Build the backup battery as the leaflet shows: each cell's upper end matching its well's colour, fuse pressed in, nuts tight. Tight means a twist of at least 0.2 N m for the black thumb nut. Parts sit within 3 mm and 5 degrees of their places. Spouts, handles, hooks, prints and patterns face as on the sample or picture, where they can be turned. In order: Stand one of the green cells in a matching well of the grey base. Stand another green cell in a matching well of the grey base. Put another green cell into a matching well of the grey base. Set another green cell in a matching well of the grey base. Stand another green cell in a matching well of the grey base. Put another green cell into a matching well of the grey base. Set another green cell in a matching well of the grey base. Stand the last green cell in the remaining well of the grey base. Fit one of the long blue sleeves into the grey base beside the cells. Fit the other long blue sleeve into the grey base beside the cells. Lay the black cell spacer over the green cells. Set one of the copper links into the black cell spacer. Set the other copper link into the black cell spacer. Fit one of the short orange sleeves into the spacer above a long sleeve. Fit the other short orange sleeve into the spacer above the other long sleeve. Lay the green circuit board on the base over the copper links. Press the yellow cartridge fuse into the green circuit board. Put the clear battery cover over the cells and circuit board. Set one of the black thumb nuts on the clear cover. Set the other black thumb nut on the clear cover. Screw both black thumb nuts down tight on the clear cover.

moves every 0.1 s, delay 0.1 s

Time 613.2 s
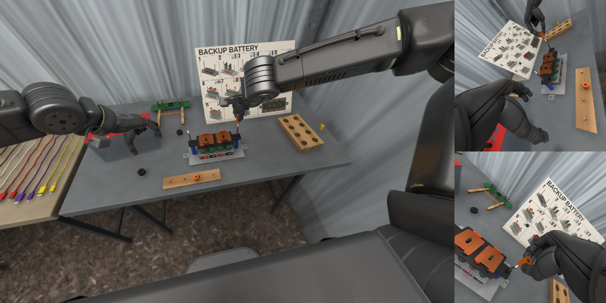C553 R512582347501600503481497598007t513530604i520551605m505549605r491536547l482535543e586513303 L444585321500600500444500417068t512501604i520420606m505420605r491466555l482467550e381528248

R501506499
R501509499
R501514499e499513507
R500519499e501519509
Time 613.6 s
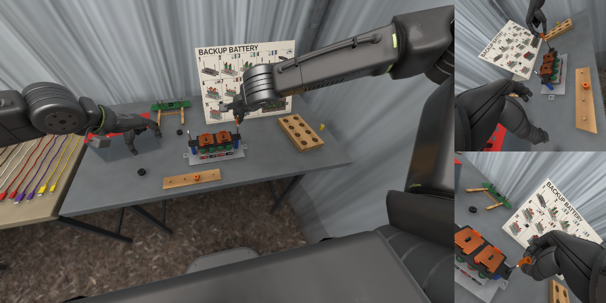C553 R512584347501600506481494598007t513530604i520551605m505549605r491536547l482535543e586514304 L444585321500600500444500417068t512501604i520420606m505420605r491466555l482467550e381528248

R500524499
R500527499
R501527499
R501525499
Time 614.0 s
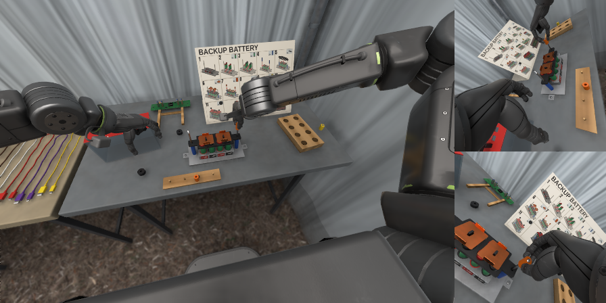C553 R512591347501600506481495598007t513530604i520551605m505549605r491536547l482535543e585520307 L444585321500600500444500417068t512501604i520420606m505420605r491466555l482467550e381528248

R500520499
R500515499t500514495r500501500
hold
hold
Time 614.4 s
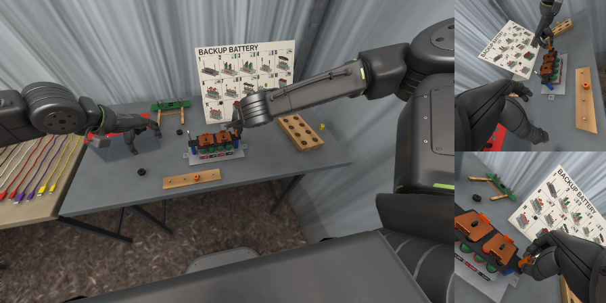C553 R512599347501600506481494598007t513530604i520551605m505549605r491536547l482535543e585525309 L444585321500600500444500417068t512501604i520420606m505420605r491466555l482467550e381528248

hold
hold
hold
Rt500507498i499496499m500496499
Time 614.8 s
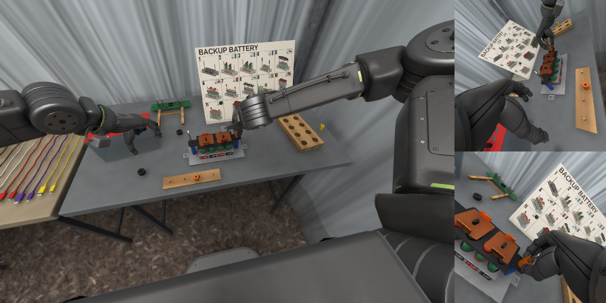C553 R512600347501600506481494598007t512530604i520550605m505549605r491536547l482535543e584525309 L444585321500600500444500417068t512501604i520420606m505420605r491466555l482467550e381528248

Rt501500500i500500501m500499500
Rt500499500i500501500m500501500
Rt500499500i500501500m500502500
Rt500498499i500502499m500503499
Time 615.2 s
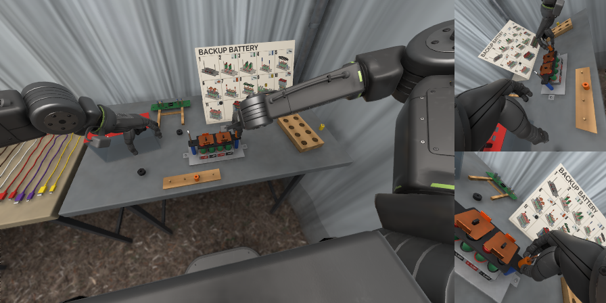C553 R512600347501600506481494598011t513528604i520552605m505550605r491536547l482535543e584525309 L444585321500600500444500417068t512501604i520420606m505420605r491466555l482467550e381528248

Rt500498500i500503500m500503500
Rt500493500i500507500m500507500r500498502l500500501
Rr500499502l501498503
Ri500503500r500498505l500498504
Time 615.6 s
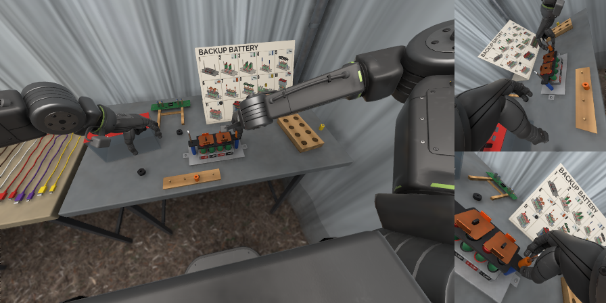C553 R512600347501600506481494598020t513524604i520557605m505556605r491535548l482535544e584525309 L444585321500600500444500417068t512501604i520420606m505420605r491466555l482467550e381528248

Rr500500504l500499502
Rr500500502l500500501
Rr500500502l501500501
hold
R501499499l500500501
R501494499r500500502l500500501
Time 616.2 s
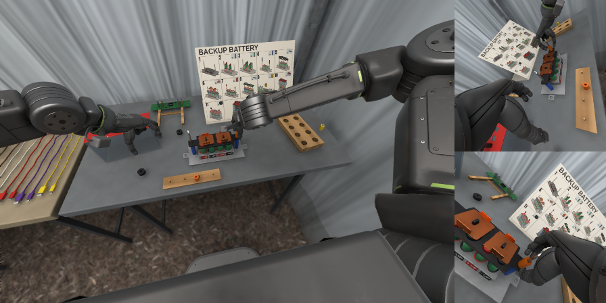C553 R512600347501600506481494598025t513521604i520558605m505558605r492534553l482533547e584525309 L444585321500600500444500417068t512501604i520420606m505420605r491466555l482467550e381528248

R501486499l500500501
R500471499500498500500l500500501e505484492
R500455499500494500500l500500501e510476486
R496443494500490500500l500500501e510472482
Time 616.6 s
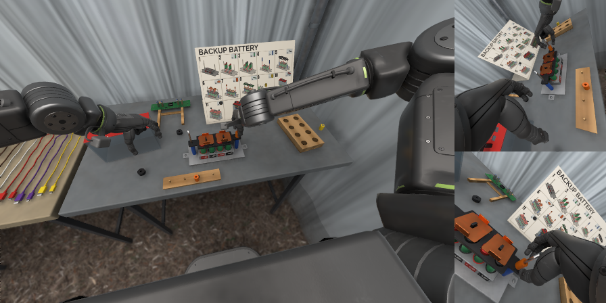C553 R512596347501600506480494598025t513521604i520558605m505558605r492534555l482533549e585523308 L444585321500600500444500417068t512501604i520420606m505420605r491466555l482467550e381528248

R488441486499486500500e507472483
R476452474498485500500l501500501e497475489
R464469462498485500500e483479497
R456485454499486500500e472483504
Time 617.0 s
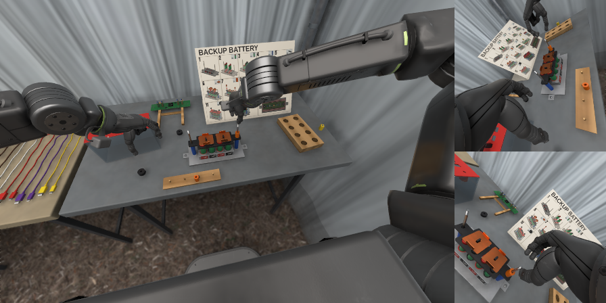C553 R508578343500600505467495594025t513521604i520558605m505558605r492534555l482533550e588514303 L444585321500600500444500417068t512501604i520420606m505420605r491466555l482467550e380528248

R452495450499486500500e464485507
R451499448499487500500
R451500448498487500500
R453507450498486500500
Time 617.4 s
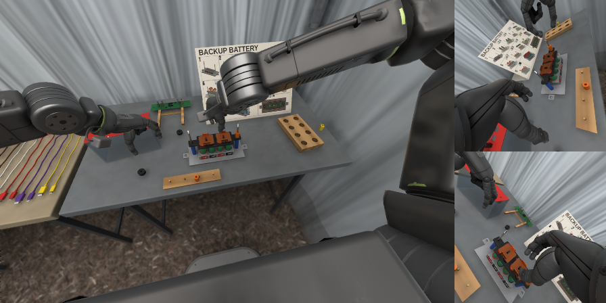C553 R493575328500600504453496588025t513521604i520558605m505558605r492534555l482533550e577508304 L444585321500600500444500417068t512501604i520420606m505420605r491466555l482467550e381528248

R457519455498485500500
R467536465498484500500e461514515
R481553478498485500500e472527519
R492563489498486501500e483538521
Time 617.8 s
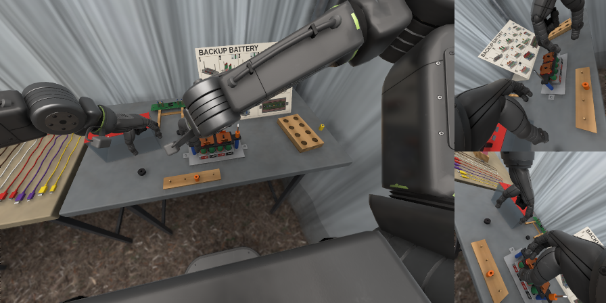C553 R479580313501600503439498579025t513521604i520558605m505558605r492534555l482533550e563508308 L444585321500600500444500417068t512501604i520420606m505420605r491466555l482467550e381528248

R499567496498487501500e490546522
R501561498499489501500e494544519
R502548499499493500500
R501531498500496500500
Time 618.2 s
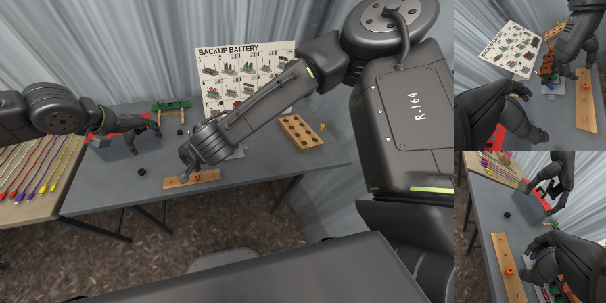C553 R476601310500600500427500569025t513521604i520558605m505558605r492534555l482533550e557521315 L444585321500600500444500417068t512501604i520420606m505420605r491466555l482467550e381528248

R501516499
hold
hold
hold
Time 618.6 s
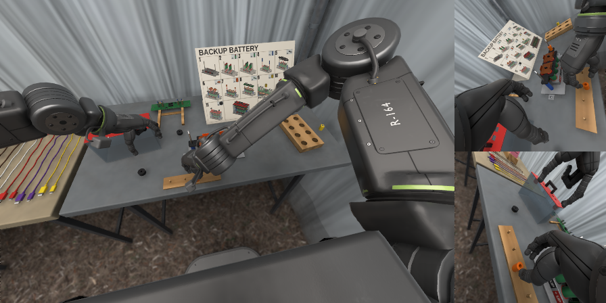C553 R476609310500600500425500566025t513521604i520558605m505558605r492534555l482533550e556528317 L444585321500600500444500417068t512501604i520420606m505420605r491466555l482467550e381528248

hold
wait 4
R501505499
R501510499
R502515499
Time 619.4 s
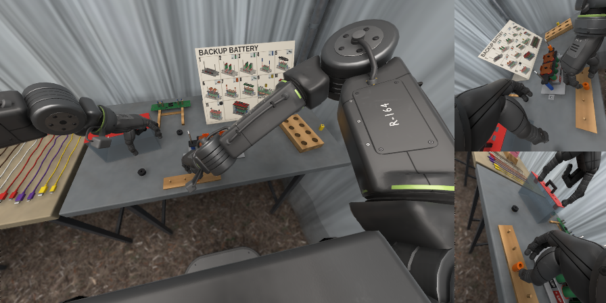C553 R476610310500600500425500566025t513521604i520558605m505558605r492534555l482533550e556528317 L444585321500600500444500417068t512501604i520420606m505420605r491466555l482467550e381528248

R501516500
R501515499
R501512499
R501508499
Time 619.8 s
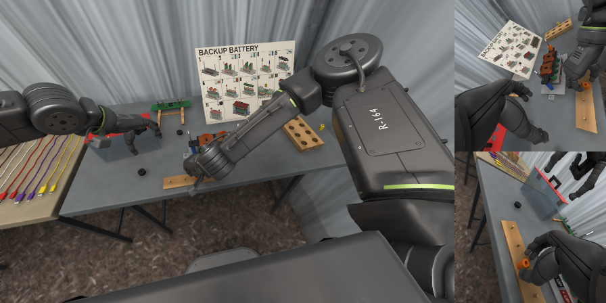C553 R476615310500600500425500566025t513521604i520558605m505558605r492534555l482533550e556533318 L444585321500600500444500417068t512501604i520420606m505420605r491466555l482467550e381528248

hold
hold
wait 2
Rt500503500i500496500m500496500
hold
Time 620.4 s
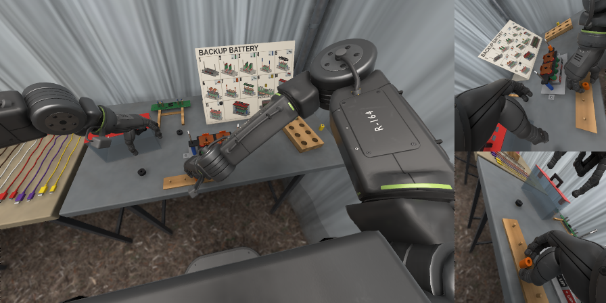C553 R476617310500600500425500566025t513521604i520558605m505558605r492534555l482533550e555535318 L444585321500600500444500417068t512501604i520420606m505420605r491466555l482467550e381528248

Ri500496500m500496500
Rt500503500i500496500m500496500
Ri500496500m500496500
Rt500503500
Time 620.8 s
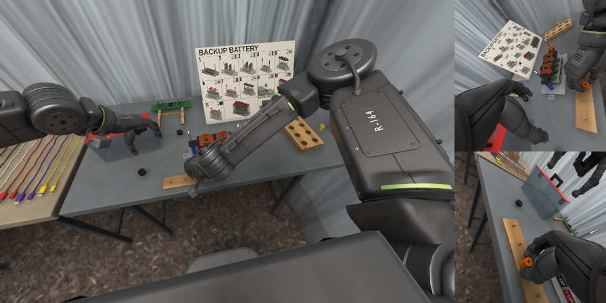C553 R476617310500600500425500566017t513524604i520554605m505554605r492534555l482533550e555535318 L444585321500600500444500417068t512501604i520420606m505420605r491466555l482467550e381528248

Rt500503500i500498500m500498500
hold
Ri499499500
Rt501508498i499496499m500495498r500500498l500500498
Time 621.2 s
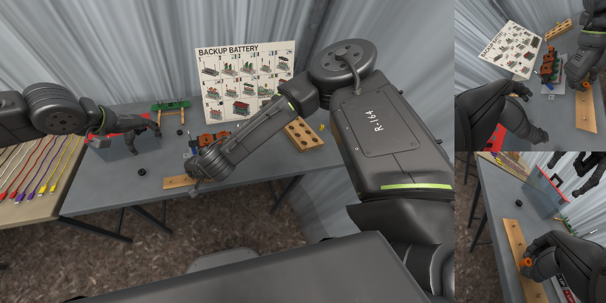C553 R476617310500600500425500566012t513526604i520551605m505551605r492534555l482533550e555535318 L444585321500600500444500417068t512501604i520420606m505420605r491466555l482467550e381528248

Rt501515495i498493497m499492496
Rt501515494i499492497r500500498
R501496499t501515495i499492498m499492497r500500498l501500498
R501489499i499492497r500500498
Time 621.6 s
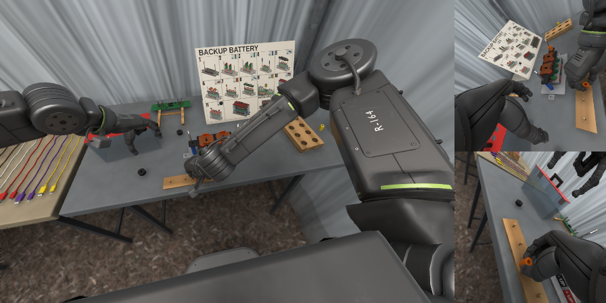C553 R476617310500600500425500566008t513529604i520550605m505549604r492534553l482533548e555535318 L444585321500600500444500417068t512501604i520420606m505420605r491466555l482467550e381528248

R501479500m500492497r500500498l501500498e504481496
R501469500i498492497r500500498l500500498e505472493
R501457499e509463490
R501445499t500514495r500500498l500500498e512456485
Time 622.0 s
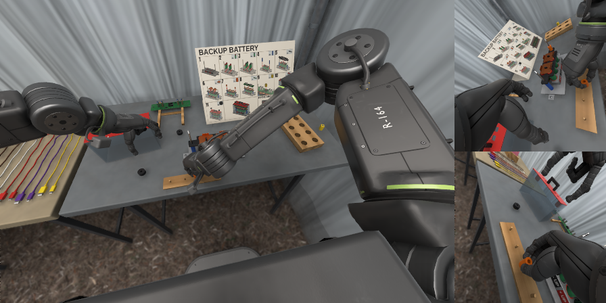C553 R476611310500600500425500566007t514529604i520549605m504549605r492534551l483533546e556529317 L444585321500600500444500417068t512501604i520420606m505420605r491466555l482467550e381528248

R500436502e515452481
R499433508r500501498l500501499e516454478
R496442522e513464481
R492459540
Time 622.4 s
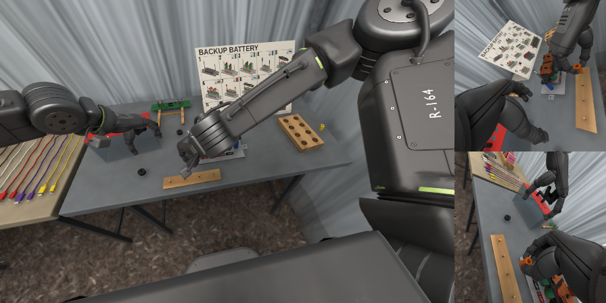C553 R476592312500600500425500566007t514529604i520549605m504549605r492534549l482533544e561514312 L444585321500600500444500417068t512501604i520420606m505420605r491466555l482467550e381528248

R489475555
R488487563t499513495r500501499l500501499
R490495557500500501500e492513508
R493503543e491513508
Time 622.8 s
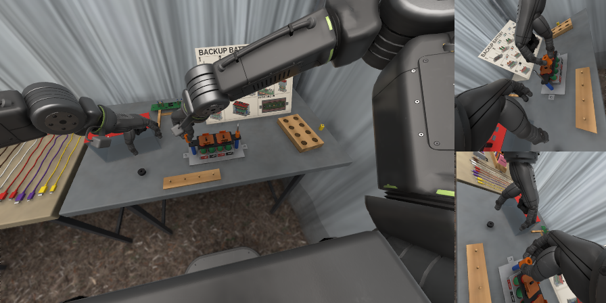C553 R473581327501600500425501566007t513529604i520549605m504549605r492535548l482534544e562511310 L444585321500600500444500417068t512501604i520420606m505420605r491466555l482467550e381528248

R496506526
R498505512
hold
hold
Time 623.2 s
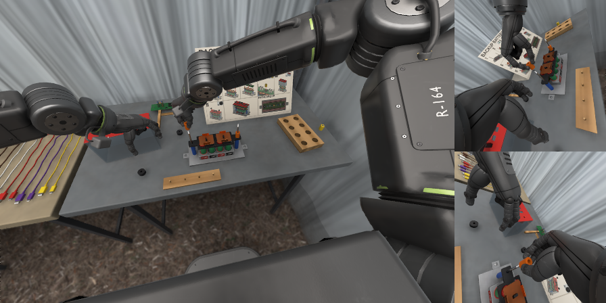C553 R470582338500600499425500566007t513529603i520549605m504549605r492536548l482535543e560514312 L444585321500600500444500417068t512501604i520420606m505420605r491466555l482467550e381528248

hold
hold
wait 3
Rt498513495
hold
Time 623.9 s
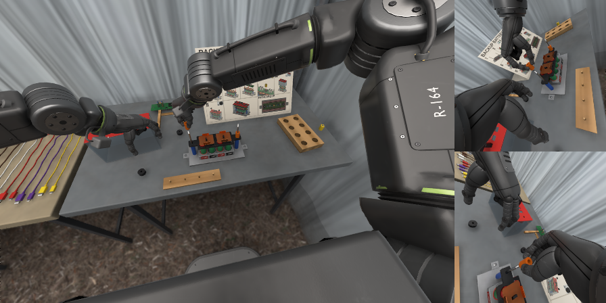C553 R470582339500600500425500566007t513529603i520549605m504549605r492536548l482535543e559515312 L444585321500600500444500417068t512501604i520420606m505420605r491466555l482467550e381528248

hold
R502501499502500502500
R502502498504500504500
R502503498
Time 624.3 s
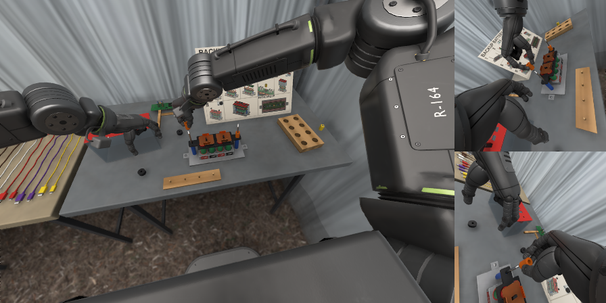C553 R470582339499600501425498566007t511529603i520548605m504549605r492536548l482535543e560515312 L444585321500600500444500417068t512501604i520420606m505420605r491466555l482467550e381528248

R501505498
R501506499
R500509499
R501513499
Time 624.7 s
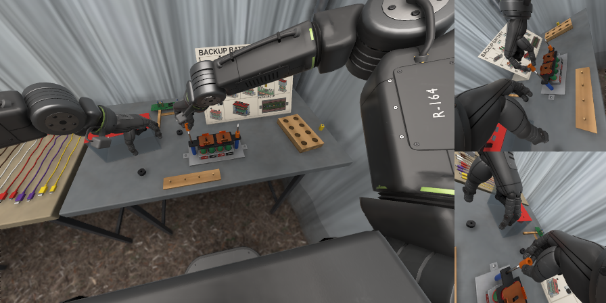C553 R470584339496600503425495566007t511529603i520548605m504549605r492536548l482535543e560516312 L444585321500600500444500417068t512501604i520420606m505420605r491466555l482467550e381528248

R501519499
R501524499e495514506
R501528499e494515506
R501527499e495515506
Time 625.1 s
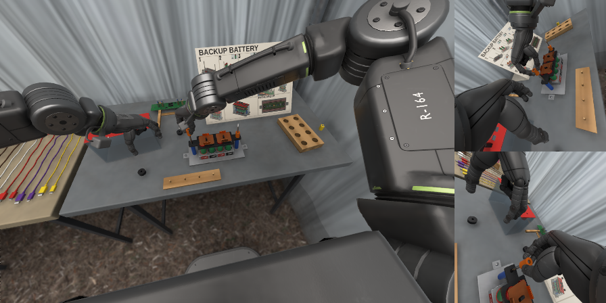C553 R470591339496600503425495566007t511529603i520548605m504549605r492536548l482535543e560519314 L444585321500600500444500417068t512501604i520420606m505420605r491466555l482467550e381528248

R501525499e496516506
R501520499e497513505
R502515499t501513496m500491496
hold
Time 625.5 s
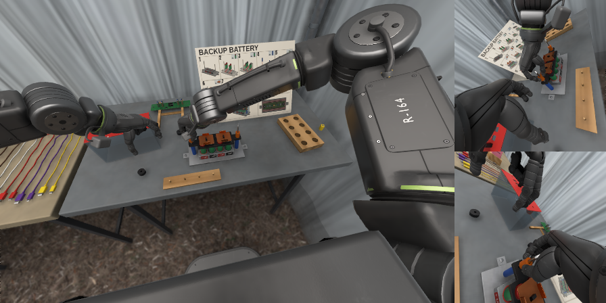C553 R470599339496600503425495566007t511529603i520548605m504549605r492536548l482535543e558524315 L444585321500600500444500417068t512501604i520420606m505420605r491466555l482467550e381528248

R501503499
R501501499
Rt500512496i499494498m501493496
Rt500511496i499495498
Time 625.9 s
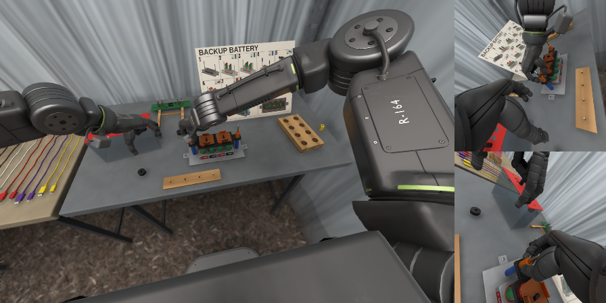C553 R470600339496600503425495566007t512529604i520548605m504549605r492536548l482535543e558525316 L444585321500600500444500417068t512501604i520420606m505420605r491466555l482467550e381528248

Rt500510497m500494497
hold
Rt500513495i499494498m500492496
Rt500514495
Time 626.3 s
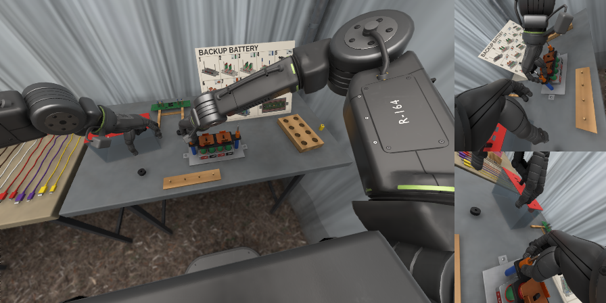C553 R470600339496600503425495566008t512529604i520548605m505549605r492536548l482535543e558525316 L444585321500600500444500417068t512501604i520420606m505420605r491466555l482467550e381528248

hold
Rt500507498i499497499m499495498
Rt500499500i499500500m499500500
R501499499i500501500m499501500
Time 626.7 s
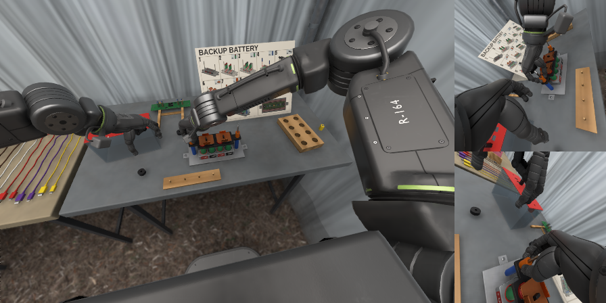C553 R470600339496600503425495566008t512529604i520549605m505550605r492536548l482535543e558525316 L444585321500600500444500417068t512501604i520420606m505420605r491466555l482467550e381528248

Rt500498500i500502500m500502500
Rt500498500i500502500m500502500
Rt500497500i500503500m500503500
Ri500503500m500503500
